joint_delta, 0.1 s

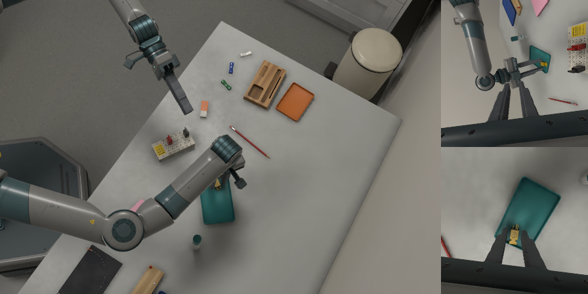R joints 76 28 -73 65 75 -94 109, 752 -243 31, 0 0 -100, -96 -27 0, 32. L joints 75 34 -76 107 73 -28 -88, 676 -75 228, 37 -87 -34, -5 34 -94, 20. Torso joints 645. Camera 531 -733 1527, 15 37 -92, 98 -18 9

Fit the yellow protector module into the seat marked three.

R491499499497494509498500
